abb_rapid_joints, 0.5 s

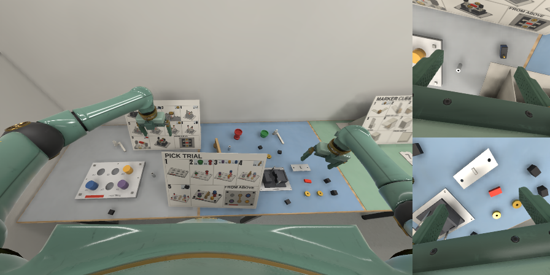R joints 21 49 -15 66 82 -98 42, 403 -534 131, 0 2 -100, -35 -94 -1, 110. L joints 66 35 -78 75 100 -98 70, 515 235 216, 0 0 -100, 0 -100 0, 110. Torso joints 510. Base. Head 0 53. Camera 98 -1 737, 60 0 -80, 0 -100 0
T_ROB_R: MoveAbsJ [20.5,48.8,-15.3,65.8,82.2,-98.4,41.8], vmax, fine, tool0;
T_ROB_R: g_MoveTo 110.0;
T_ROB_L: MoveAbsJ [65.9,34.6,-78.5,75.1,100.4,-97.8,69.7], vmax, fine, tool0;
T_ROB_L: g_MoveTo 110.0;
Set_torso [510.2];
Set_base [0.0,0.0,0.0];
Set_head [0.1,53.1];

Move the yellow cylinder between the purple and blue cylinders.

T_ROB_R: MoveAbsJ [20.4,48.9,-15.2,65.7,82.2,-98.2,41.5], vmax, fine, tool0;
T_ROB_L: MoveAbsJ [66.0,34.7,-78.6,75.6,100.4,-97.9,70.2], vmax, fine, tool0;
Set_base [32.4,131.5,14.7];
Set_head [0.2,53.0];
